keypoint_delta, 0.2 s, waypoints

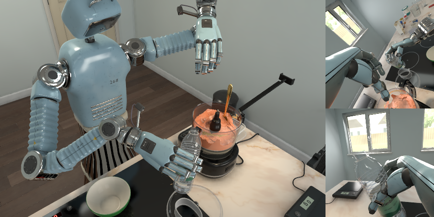R 78 558 500, 66 68 32, 61 -23 -76, 58, tips 16 48 128, 25 122 127, 7 123 128, -11 123 122, -28 118 106. L 126 376 747, 0 100 0, 6 0 100, 46, tips 16 -56 128, 25 -118 127, 6 -119 127, -11 -119 122, -28 -121 106. Camera 1712, 0 60 80, 100 0 0

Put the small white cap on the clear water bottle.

R472523480513473513498487533t500511500i499490499m500493499r500499500l500501500 L467520493508500493490500510t500497500i500504500m500503499r500500500l500500500
